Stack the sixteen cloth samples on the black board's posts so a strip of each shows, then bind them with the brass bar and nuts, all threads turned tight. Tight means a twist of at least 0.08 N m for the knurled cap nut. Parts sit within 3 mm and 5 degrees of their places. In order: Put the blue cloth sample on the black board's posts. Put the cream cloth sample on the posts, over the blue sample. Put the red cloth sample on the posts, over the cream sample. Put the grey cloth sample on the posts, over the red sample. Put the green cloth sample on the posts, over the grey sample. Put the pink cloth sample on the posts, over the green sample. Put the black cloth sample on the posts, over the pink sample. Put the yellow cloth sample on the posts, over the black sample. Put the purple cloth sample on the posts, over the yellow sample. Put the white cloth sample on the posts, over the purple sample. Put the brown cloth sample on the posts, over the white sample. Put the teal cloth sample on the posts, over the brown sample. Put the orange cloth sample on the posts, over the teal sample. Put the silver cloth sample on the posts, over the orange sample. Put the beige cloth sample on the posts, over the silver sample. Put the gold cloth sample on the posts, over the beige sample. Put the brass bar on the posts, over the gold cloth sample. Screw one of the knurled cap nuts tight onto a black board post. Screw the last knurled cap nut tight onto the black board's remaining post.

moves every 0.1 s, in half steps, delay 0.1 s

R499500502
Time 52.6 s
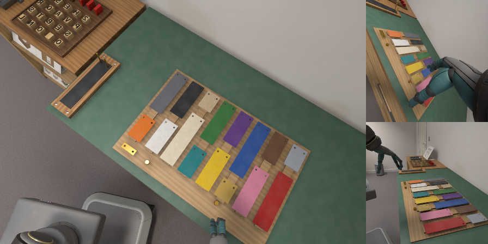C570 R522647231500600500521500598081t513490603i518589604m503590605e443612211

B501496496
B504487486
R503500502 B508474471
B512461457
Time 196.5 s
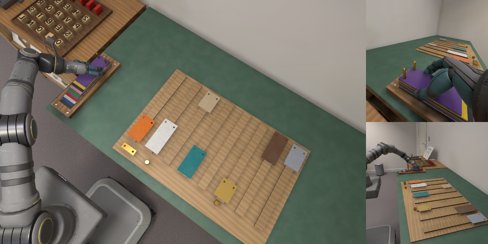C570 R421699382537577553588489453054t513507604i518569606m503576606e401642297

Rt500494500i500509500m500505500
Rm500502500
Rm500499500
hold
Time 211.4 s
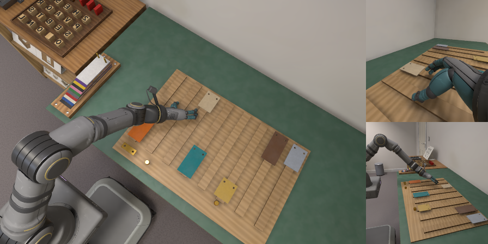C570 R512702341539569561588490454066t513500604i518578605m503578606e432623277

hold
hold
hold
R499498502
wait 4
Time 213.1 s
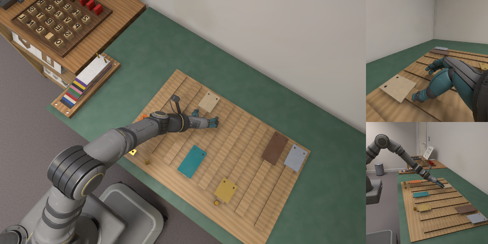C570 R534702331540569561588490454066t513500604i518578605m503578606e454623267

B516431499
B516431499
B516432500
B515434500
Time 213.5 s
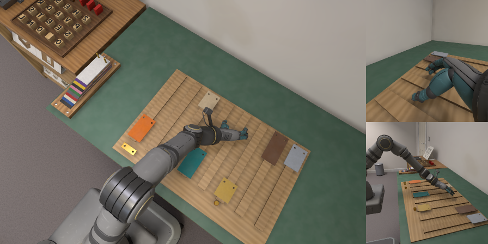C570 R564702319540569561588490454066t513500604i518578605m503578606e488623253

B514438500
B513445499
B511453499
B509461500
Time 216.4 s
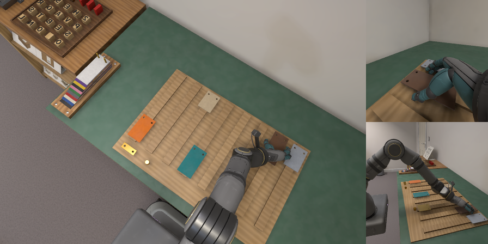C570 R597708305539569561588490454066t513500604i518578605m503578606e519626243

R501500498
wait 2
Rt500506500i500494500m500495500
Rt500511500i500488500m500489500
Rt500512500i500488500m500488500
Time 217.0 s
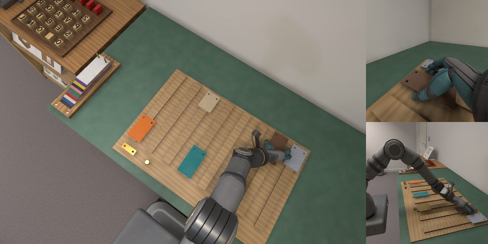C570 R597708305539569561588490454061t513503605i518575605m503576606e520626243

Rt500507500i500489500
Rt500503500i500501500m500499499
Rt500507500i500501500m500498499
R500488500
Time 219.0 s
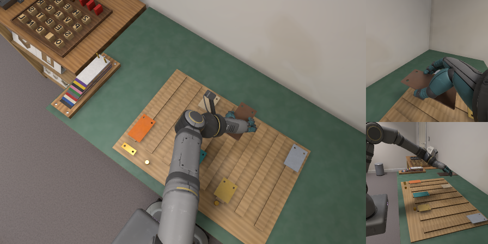C570 R547666319539572558588489454049t513508605i518565605m504573605e499609229

R369490536
R369490536496502502500
R369490536
R369492536
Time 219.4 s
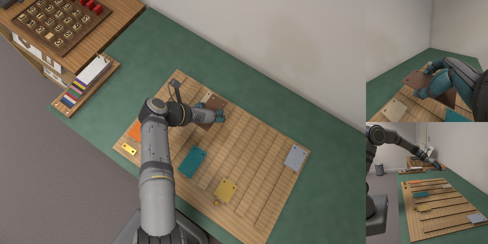C570 R524665325539573556588489453049t513508605i518565605m504573605e494612236

R370492535499500502500
R370500535497500501500
R375514535497500501500
R388544532497500501500
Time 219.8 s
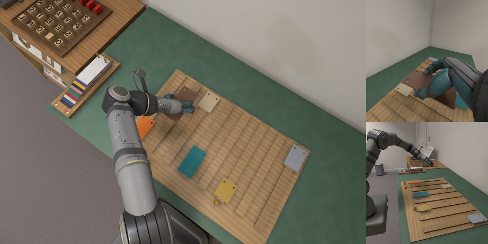C570 R503664331539574555587489453049t513508605i518565605m504573605e489617242

R414578524499500502500
R446600516499500502500
R472604506
R492582502
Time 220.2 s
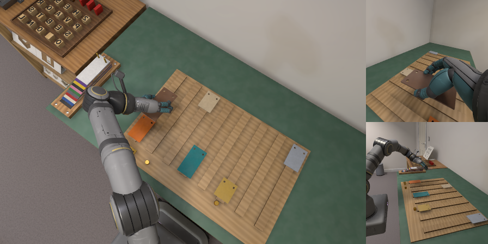C570 R489678335539575554587489453049t513508605i518565605m504573605e481627251

R500546500
R503516499
hold
hold
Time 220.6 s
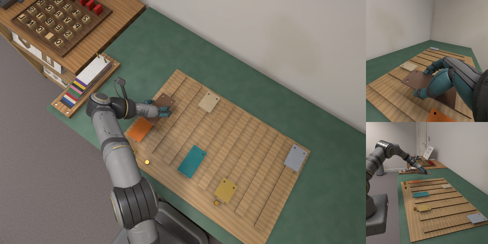C570 R488686335538575554588489453049t513508605i518565605m504573605e480631254

hold
B500503500
B500511500
B500524500
B500538500
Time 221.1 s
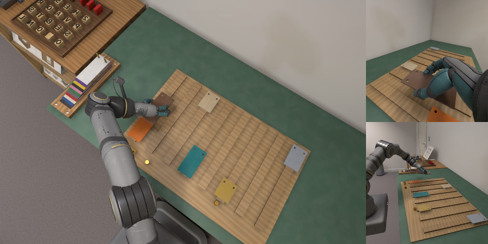C570 R485686338538575554588490453049t513508605i518565605m504573605e476631257

B500549500
B500557500
B501563499
B501566499
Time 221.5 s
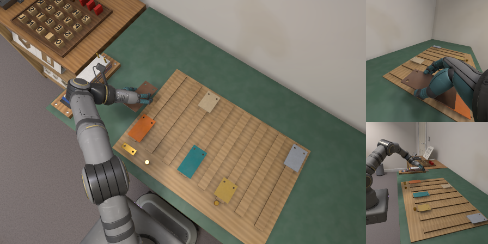C570 R469686349538575554588490453049t513508605i518565605m504573605e464631266

B500567500
B500564500
B500558500
B500550500
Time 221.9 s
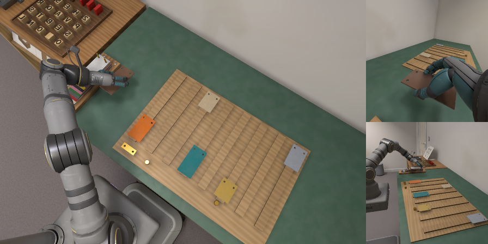C570 R447686365538575554587489453049t513508605i518565605m504573605e442631282

B500540500
B500527499
B500514499
hold
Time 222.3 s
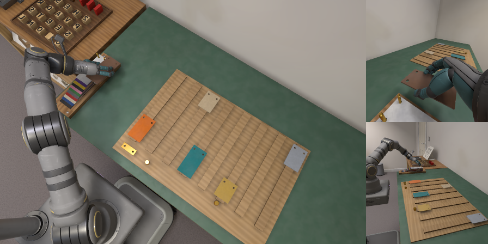C570 R435686374538575554587489452049t513508605i518565605m504573605e427631293

hold
hold
hold
R479502515504500498500
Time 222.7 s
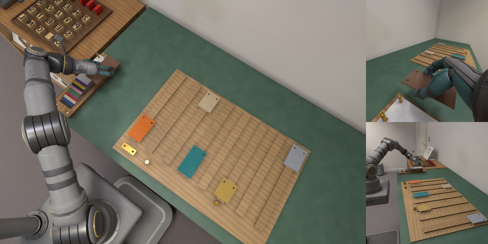C570 R435686374538575554587489453049t513508605i518565605m504573605e427631293

R456502529507500497500
R439506542509500494500
R436508543509500494500
R448510534508500495500
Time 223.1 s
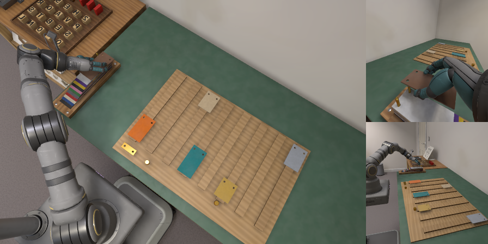C570 R426687380541572556587489452049t513508605i518565605m504573605e420642297

R465510523507500497500
R484510511
R495512504
hold
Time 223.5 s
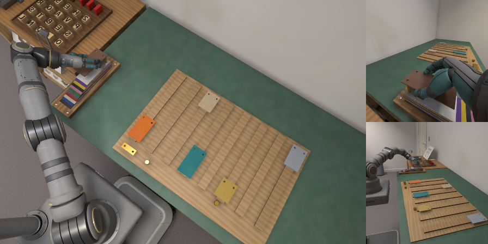C570 R422689383542570558587489451049t513508605i518565605m504573605e415650298

hold
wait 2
R503504499
R503508499t501507500
R503512499
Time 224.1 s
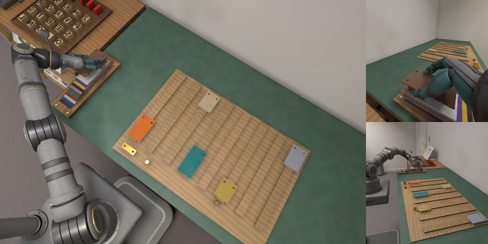C570 R422690384542570558587489451049t513508605i518565605m504573605e415651299

R503510499
R503508499
hold
R502502501
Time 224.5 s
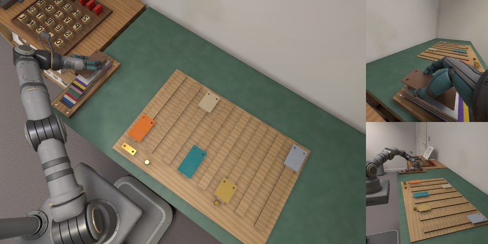C570 R422692384542570558587489451049t514508605i518565605m504573605e415652299

R500502500
hold
R502500497t499507499
R504500498
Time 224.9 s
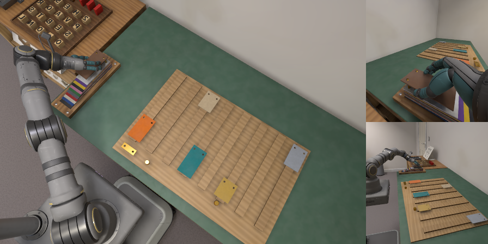C570 R421692384542570558587489451049t514508605i518565605m504573605e415653299

hold
R503502499
R503504499
hold
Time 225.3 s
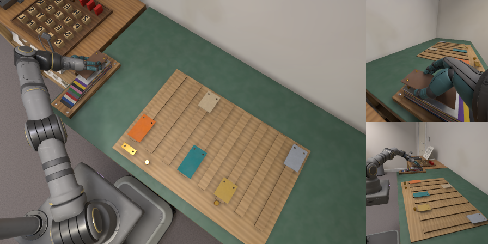C570 R422692384542570558587489451049t513508604i518565605m504573605e415652299

hold
hold
R503508499
R503518499498500499500
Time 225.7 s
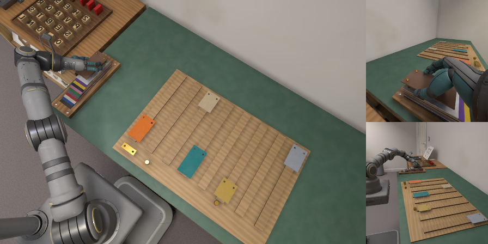C570 R422693384542570558587489451049t513508604i518565605m504573605e415652299

R503526499
R502524501
hold
R501506498
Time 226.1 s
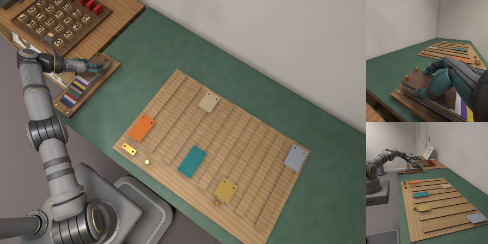C570 R422697384542570558587488451049t513508604i518565605m504573605e415655299

hold
R503500499
hold
hold
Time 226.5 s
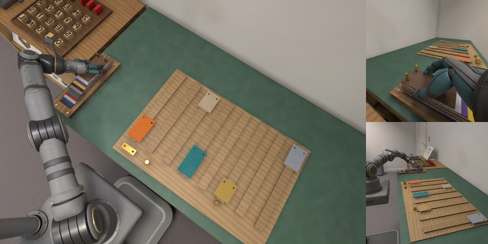C570 R422698384542570558587488452049t513508604i518565605m504573605e415655299

Rt500505500m500495500
Rt500502500m500498500
Rt500499500i500501500m500501500
Rt500499500i500502500m500501500
Rt500498500i500503500m500502500
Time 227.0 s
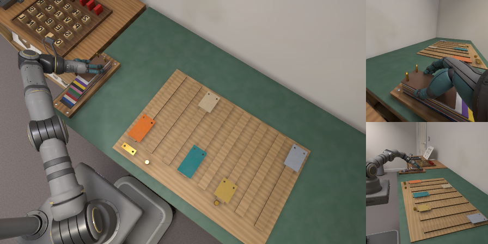C570 R422698384542570558587488452051t513507604i518565605m503575606e415655299

Rt500497500i500503500m500502500
Rt500494500i500507500m500505500
Ri500511500m500505500
Rm500503500
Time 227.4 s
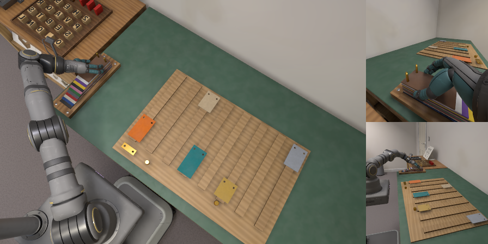C570 R422698384542570558587488452057t513504604i518569605m503577606e415655299

Rm500499500
R501496498
R503478495
R508460491
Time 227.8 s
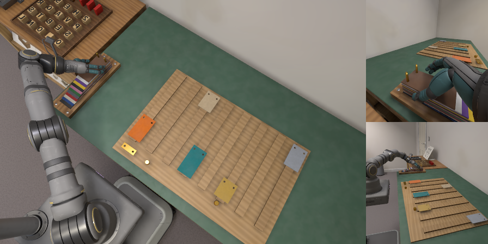C570 R422698384542570558587488452066t513500604i518578605m503579606e415655299

R528454470502500501500
R549462448
R571478424
R582496410500498500500
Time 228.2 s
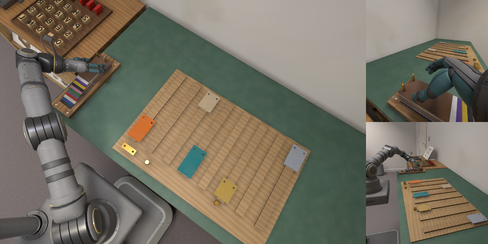C570 R425691380542569559587488452066t513500604i518578605m503579606e420643297

R587510401
R589518398
R590520396
R591522399499500502500
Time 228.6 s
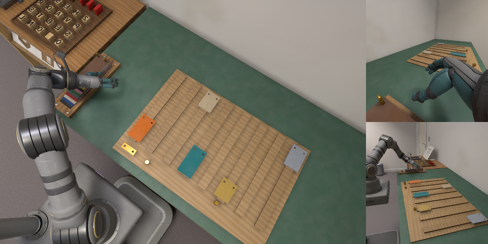C570 R441692361541569560588489453066t513500604i518578605m503579606e432621285

R591522399
R590524401
R589524398500500500500
R588524400
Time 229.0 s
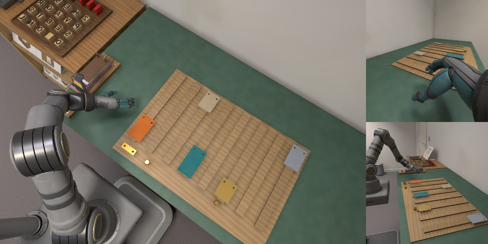C570 R457696343540569560588489454066t513500604i518578605m503579606e437612274

R581524407
R571524419
R551520445
R528512470
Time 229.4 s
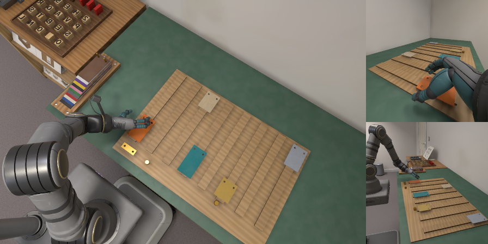C570 R470700328540569561588489454066t513500604i518578605m503579606e440608267

hold
hold
hold
hold
hold
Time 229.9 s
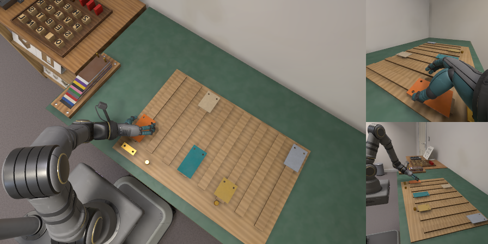C570 R472701325540569560588489454066t513500604i518578605m503579606e440608267

hold
R501500503
hold
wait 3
B500496500
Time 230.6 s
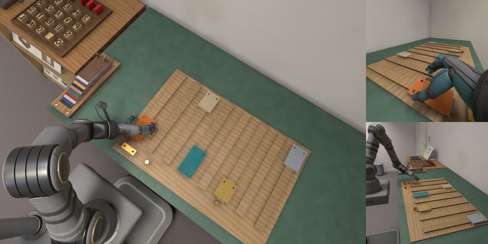C570 R472702326540569560588489454066t513500604i518578605m503579606e440608268

B500486500
B500472501
B500459501
B500448501
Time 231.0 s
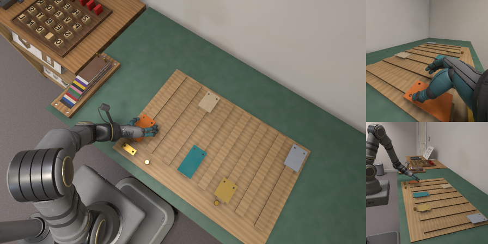C570 R478702321540569560588489454066t513500604i518578605m503579606e448608261

B500440501
B500436502
B500436502
B501439501
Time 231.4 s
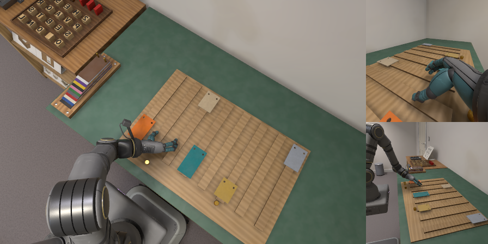C570 R496701309540569560588489454066t513500604i518578605m503579606e463608250

B501445501
B500454501
B500466501
B500480501
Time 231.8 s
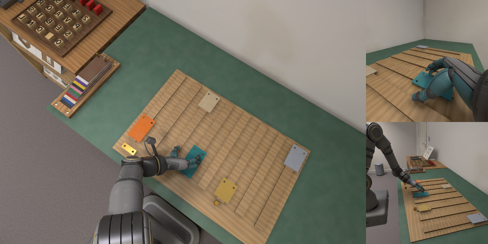C570 R516702294540569561588489454066t513500604i518578605m503579606e484608235

hold
R499500502500500500500
hold
hold
